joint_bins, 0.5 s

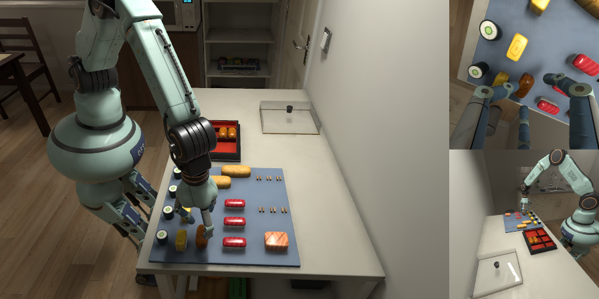R joints 48 37 95 7 45 -51, 347 -398 71, 0 0 -100, 100 -2 0, 56, tips 0 -19 147, 39 22 147, -39 22 147. Torso joints 291. Base. Camera 424 -834 641, -2 79 -62, 100 3 0

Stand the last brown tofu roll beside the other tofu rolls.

132 133 121 128 130 124 100 128 128 128 128 128 128 128 128 128 128 128 128 128
